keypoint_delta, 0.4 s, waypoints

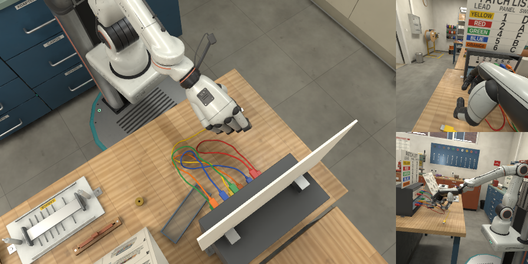R 99 860 427, 55 83 3, 38 -23 -90, 12, tips 24 43 154, 25 91 156, 9 62 105, -14 57 94, -30 55 85. Base. Camera 955, -4 91 41, 100 4 0

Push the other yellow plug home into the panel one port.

R478543514459502556468515570t500500500i500500500m500500500l501500499 B500500500
